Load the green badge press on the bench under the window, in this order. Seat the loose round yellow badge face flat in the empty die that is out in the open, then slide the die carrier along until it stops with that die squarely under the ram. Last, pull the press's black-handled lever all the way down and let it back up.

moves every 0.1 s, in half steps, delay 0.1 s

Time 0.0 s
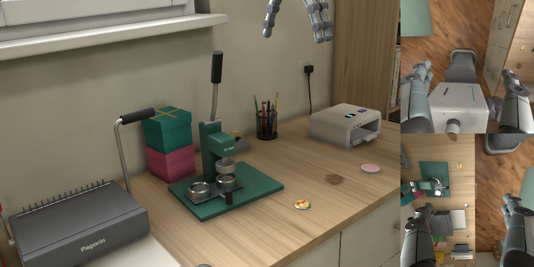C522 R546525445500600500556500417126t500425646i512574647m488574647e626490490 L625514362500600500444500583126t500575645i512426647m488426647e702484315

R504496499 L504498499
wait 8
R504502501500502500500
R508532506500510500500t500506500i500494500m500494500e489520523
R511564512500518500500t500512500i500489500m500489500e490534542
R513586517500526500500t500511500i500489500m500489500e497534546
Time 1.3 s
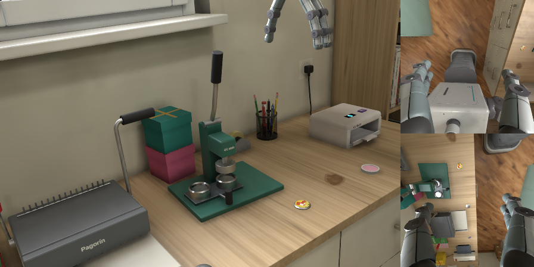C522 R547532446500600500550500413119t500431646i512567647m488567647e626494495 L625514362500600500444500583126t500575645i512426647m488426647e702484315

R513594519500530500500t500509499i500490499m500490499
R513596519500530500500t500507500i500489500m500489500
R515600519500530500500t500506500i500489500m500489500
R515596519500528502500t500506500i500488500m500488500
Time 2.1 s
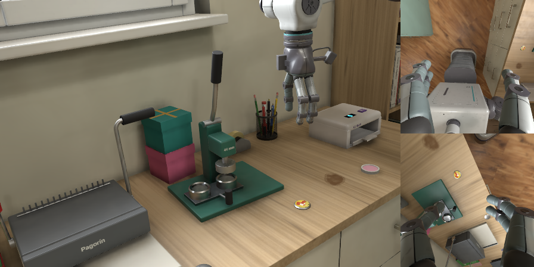C522 R551576455500600500508500400071t500450645i512538640m488538640e628504509 L625514362500600500444500583126t500575645i512426647m488426647e702484315

R515596519500530500500t500509494i500496493m500496493
R515596519500528500500t500509492i500497496m500497496
R513598519500528500500t500509489
R513598519500530500500t500505494
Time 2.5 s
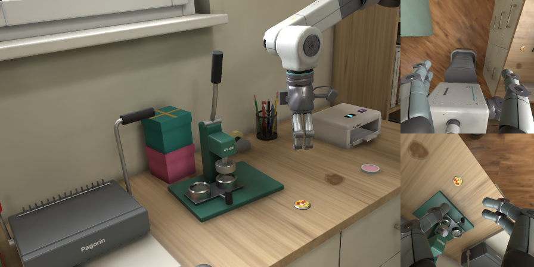C522 R553597459501600500486500401053t500462637i512532631m488532631e626508511 L625514362500600500444500583126t500575645i512426647m488426647e702484315

R514598521500530502500t500503495
R516596525500530502500t500502496e478516495
R517592529500528500500t500503498e478516495
R517576529500526500500t500502502i500498499m500498499e482518500
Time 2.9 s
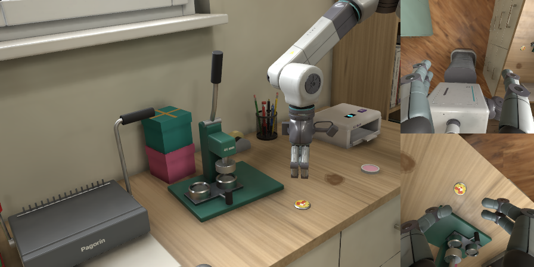C522 R556619465501600500465501406048t500466631i512532631m488532631e623511510 L625514362500600500444500583126t500575645i512426647m488426647e702484315

R516558525500520502500t500499501i500500499m500500499e488516503
R512530516500510502500t500501498
Rt500501497i500501500m500501500
hold
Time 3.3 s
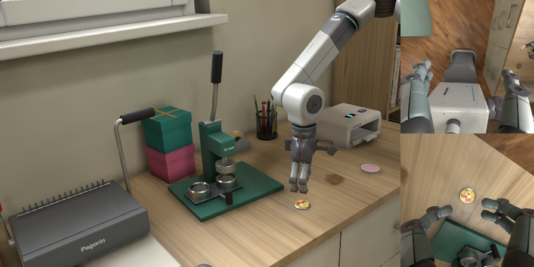C522 R558627468500600500456500410047t500468630i512531630m488531630e621513511 L625514362500600500444500583126t500575645i512426647m488426647e702484315

hold
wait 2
R502494500
R504492499
hold
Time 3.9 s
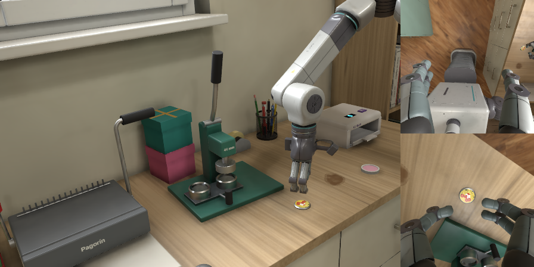C522 R558627468500600501456501410046t500468630i512531630m488531630e622512511 L625514362500600500444500583126t500575645i512426647m488426647e702484315

hold
hold
R502520501
R502544501
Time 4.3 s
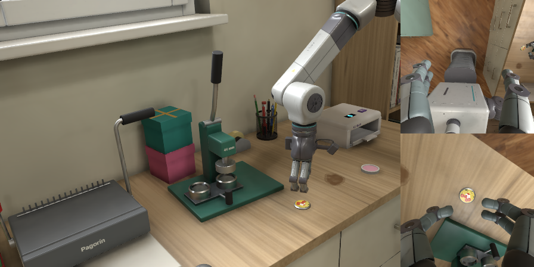C522 R558628468500600501456501410046t500468630i512531630m488531630e621513511 L625514362500600500444500583126t500575645i512426647m488426647e702484315

R502556501
R502554501
R502544500
R504530499
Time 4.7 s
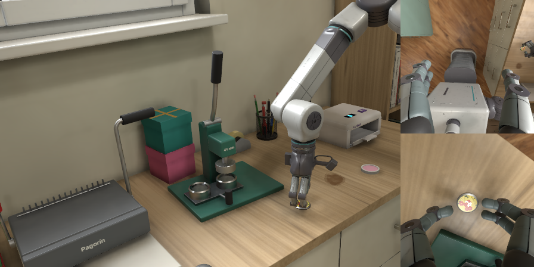C522 R558641468500600500456501410046t500468630i512531630m488531630e616520511 L624514362500600500444500583126t500575645i512426647m488426647e702484315

R504512499
hold
hold
R502500500t500503500i500495500m500495500
hold
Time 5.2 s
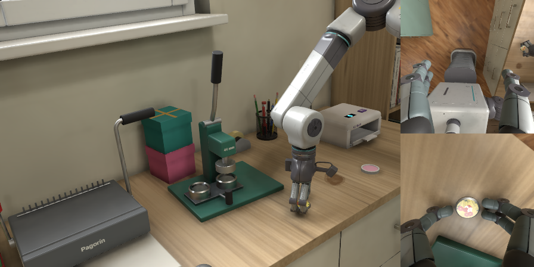C522 R558642468500600501456501410046t500468630i512531630m488531630e615521511 L625514362500600500444500583126t500575645i512426647m488426647e702484315

Rt500504500
Rt500506500i500495500m500495500
hold
Rt500499500i500496501m500500501
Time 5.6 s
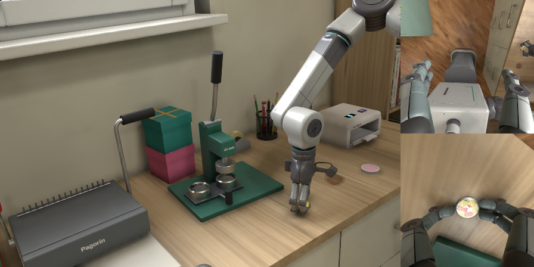C522 R558642468500600501456500410037t500472630i512526630m488526630e615521511 L625514362500600500444500583126t500575645i512426647m488426647e702484315

Rt500500499i500499500m500499500
Rt500502498i500498499m500497499
R504496501i500499499m500498499
R504478501t500504499i500498499m500497499
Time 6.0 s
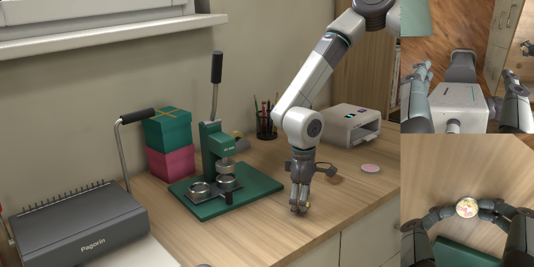C522 R558642468500600500456500410036t500472629i512525630m488526630e615521511 L625514362500600500444500583126t500575645i512426647m488426647e702484315

R500454500500502500500
R487428499500506502500i500497500m500497500
R473416499502512501500t500504499i500497499m500496499
R444428498503524503500t500505499i500496499m500495499
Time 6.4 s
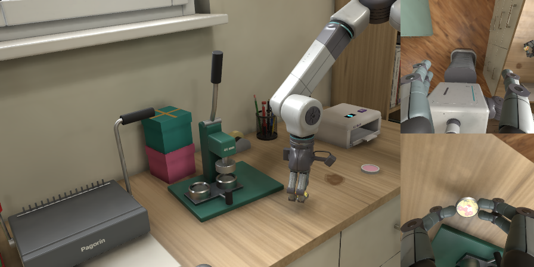C522 R553628468499600502451501413035t500473629i512524630m488525630e619514510 L625514362500600500444500583126t500575645i512426647m488426647e702484315

R421454497505532505500t500506498
R409474498507536504500
R406484497506538507500
R409486498506538507500
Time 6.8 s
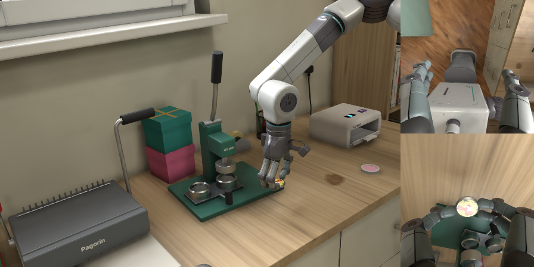C522 R536623468497600506431502427035t500473630i512524630m488525631e610516503 L624514362500600500444500583126t500575645i512426647m488426647e702484315

R411484497506536507500
R409484498508536508500
R409486498508536508500
R408486496506536509500
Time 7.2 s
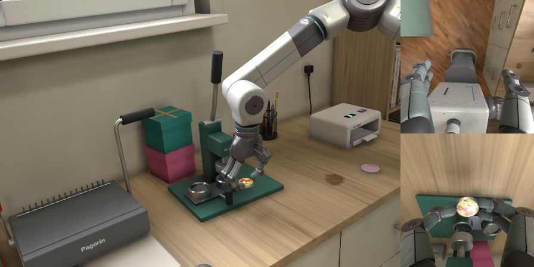C522 R513621468495599513413502451035t500473630i512524630m488525631e598519490 L625514362500600500444500583126t500575645i512426647m488426647e702484315

R406488497506536509500
R409488500506536509500
R414488503506536507500
R427492512506538507500e455578420
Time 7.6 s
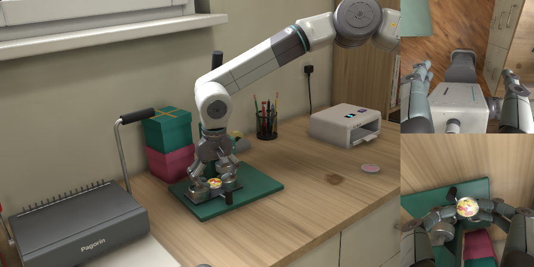C522 R496619468495598518404500473035t500473630i512524630m488525631e588530474 L624514362500600500444500583126t500575645i512426647m488426647e702484315

R441498521508536508500e462578421
R469506534508530508500e479550439
R495514547506526507500e492522459
R509518553504522507500e494508477
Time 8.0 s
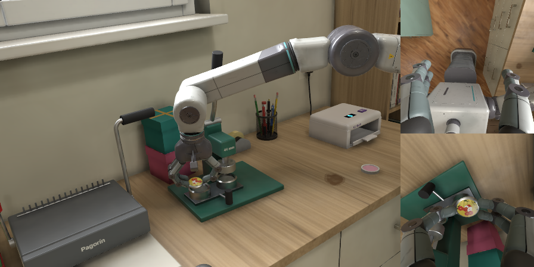C522 R488622475496597524400497497035t500473630i512524630m488525631e583539461 L624514362500600500444500583126t500575645i512426647m488426647e702484315

R515522550501518506500e497510488
R513518536501512504500e497514497
R508506517e498512500
hold
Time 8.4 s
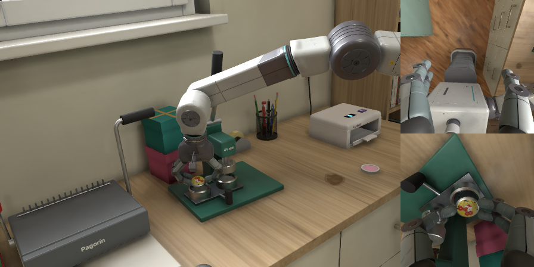C522 R489626482496597525400495506035t500473630i512524630m488525631e583539459 L625514362500600500444500583126t500575645i512426647m488426647e702484315

hold
hold
Ri500495498m500494497
hold
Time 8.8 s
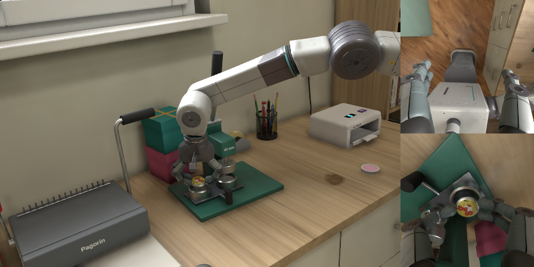C522 R489626482496597526400495506035t500473630i512524630m488525631e583538459 L625514362500600500444500583126t500575645i512426647m488426647e702484315

R508494500
hold
hold
R506496499
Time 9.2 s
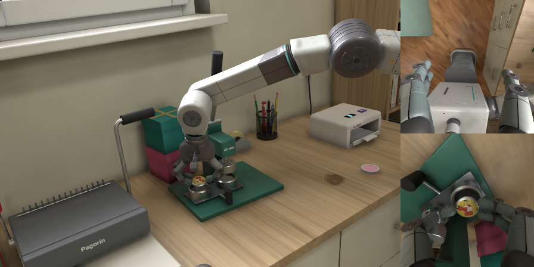C522 R490626482496597526400495506035t500473630i512524630m488525630e583537459 L625514362500600500444500583126t500575645i512426647m488426647e702484315

hold
R506498499
R505506495
R504514493
R503514495
R503508497
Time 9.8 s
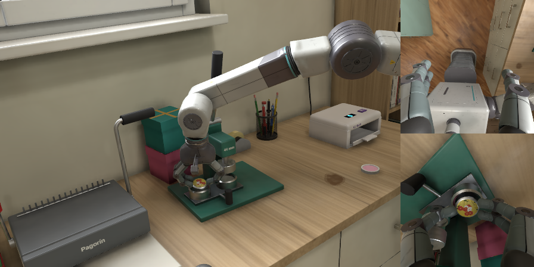C522 R490629481496597526400495506035t500473630i512524630m488525630e582539459 L625514362500600500444500583126t500575645i512426647m488426647e702484315

R505502497
R505498495
hold
hold
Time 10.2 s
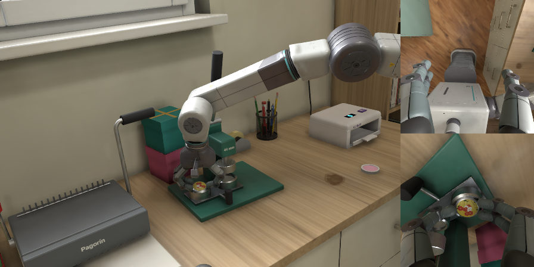C522 R490630481496597526400495506035t500473630i512524630m488525630e582540459 L625514362500600500444500583126t500575645i512426647m488426647e702484315

R506496499
hold
hold
hold
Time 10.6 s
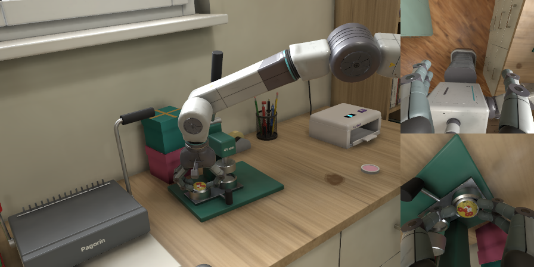C522 R490630481496597526400495505034t500473630i512523630m488525630e582540458 L625514362500600500444500583126t500575645i512426647m488426647e702484315

Rt500505498i500497499m500494498
Rt500503499i500499499m500497499
R504496499t500499500i500501500m500501500
hold
Rt500498500i500502500m500502500
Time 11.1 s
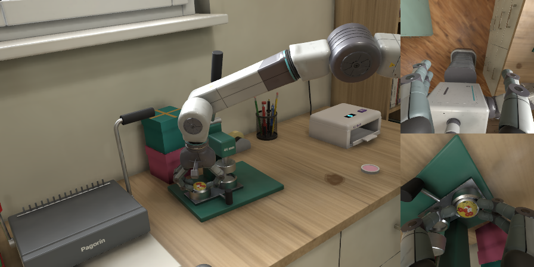C522 R490630481496597526400495505035t500473629i512523630m488526630e582540458 L625514362500600500444500583126t500575645i512426647m488426647e702484315

Rt500497500i500503500m500503500
Rt500495500i500504500m500504500
Rt500495500i500504500
Rt500495501
hold
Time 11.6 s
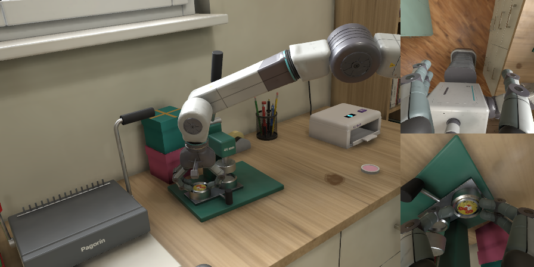C522 R490630481496597526400495506045t500467629i512528630m488530630e582540458 L625514362500600500444500583126t500575645i512426647m488426647e702484315

hold
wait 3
R502496500t500501500
hold
hold
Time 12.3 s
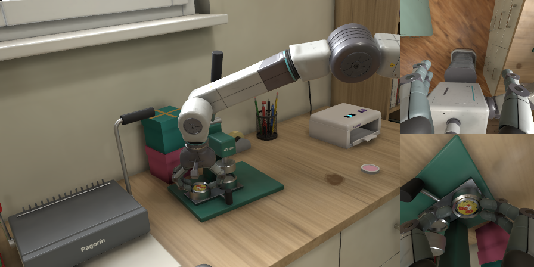C522 R490630481496597526400495506047t500465630i512529630m488530630e582540459 L625514362500600500444500583126t500575645i512426647m488426647e702484315

R513476493500496500500i500502500m500501500
R525458485500490498500t500502499
R538462478500478498500e518430506 Le492500502
R552482479497468497500t500501500i500502501e522434521
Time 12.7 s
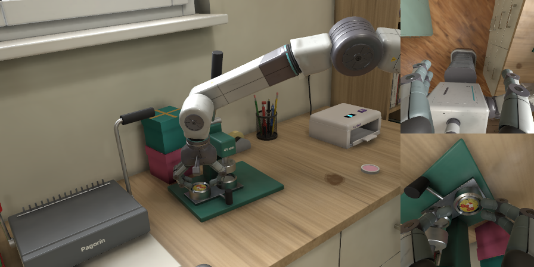C522 R492625479496597525400496500047t500467629i512530630m488531630e585529458 L624514362500600500444500583126t500575645i512426647m488426647e702484315

R556494478497464497500e521444528
R557498480497464497500e525452533
R554498476497464495500e522462530
R550498477497466495500
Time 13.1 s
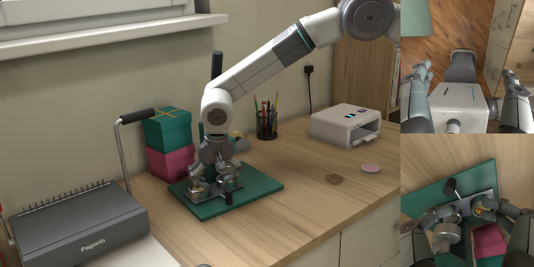C522 R503625474491597521403497474047t500467630i512531631m488531630e591517465 L625514362500600500444500583126t500575645i512426647m488426647e702484315

R543516483499470496500
R537536493500478498500
R539538509500488498500
R547530523
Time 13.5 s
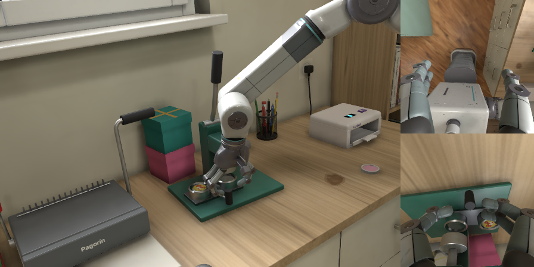C522 R512630471490598519411499455047t500467630i512531631m488531630e593514468 L625514362500600500444500583126t500575645i512426647m488426647e702484315

R563514536
R576502541
R576496541500500500500
R562496532i500499500
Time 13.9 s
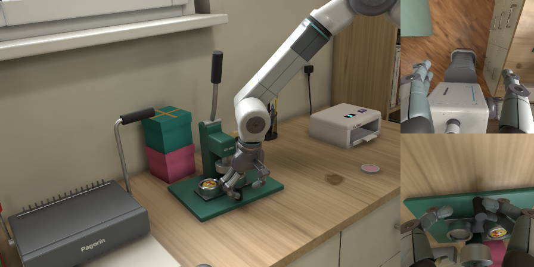C522 R526633480490598518411499455048t500467630i512532631m488533631e599507474 L625514362500600500444500583126t500575645i512426647m488426647e702484315

R548496525m500498500
R533496518
R518496508m500497500
hold
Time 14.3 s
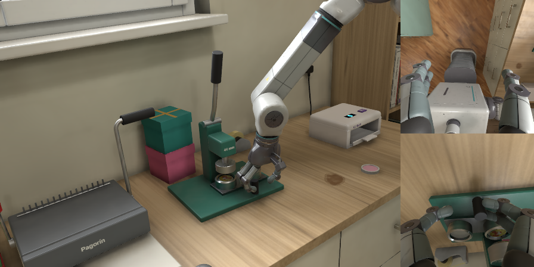C522 R533633484490598518411499455048t500467630i512533631m488533631e602504477 L625514362500600500444500583126t500575645i512426647m488426647e702484315

Ri500498499m500497499
Rm500496499
R504492501i500497499
R503470495
